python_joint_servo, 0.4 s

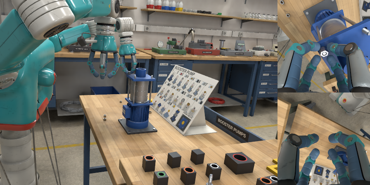R joints 119 74 -81 117 124 -93 -15, 360 -220 327, -1 0 -100, 11 99 0, 28, tips 0 -21 123, 21 0 123, 0 21 123, -20 0 123. L joints 105 54 -76 99 -76 84 100, 487 134 272, 15 -11 -98, 83 55 7, 21, tips 0 17 123, 18 0 123, 0 -17 123, -17 0 123. Torso joints 349. Base. Camera 349 -1027 498, 16 95 -27, 99 -14 7
right.servo_j([2.076, 1.286, -1.421, 2.040, 2.169, -1.631, -0.265])
right.gripper.move(0.028)
right.move_thumb(0.000, -0.021, 0.123)
right.move_index(0.021, 0.000, 0.123)
right.move_middle(0.000, 0.021, 0.123)
right.move_ring(-0.020, 0.000, 0.123)
left.servo_j([1.836, 0.949, -1.322, 1.719, -1.324, 1.471, 1.753])
left.gripper.move(0.021)
left.move_thumb(0.000, 0.017, 0.123)
left.move_index(0.018, 0.000, 0.123)
left.move_middle(0.000, -0.017, 0.123)
left.move_ring(-0.017, 0.000, 0.123)
torso.move(0.349)
base.move(0.000, 0.000, 0.000)

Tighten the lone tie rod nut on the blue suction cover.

right.move_ring(-0.021, 0.000, 0.123)
left.servo_j([1.865, 0.938, -1.370, 1.697, -1.295, 1.468, 2.382])
left.gripper.move(0.006)
left.move_thumb(0.000, 0.009, 0.123)
left.move_index(0.009, 0.000, 0.123)
left.move_middle(0.000, -0.010, 0.123)
left.move_ring(-0.010, 0.000, 0.123)
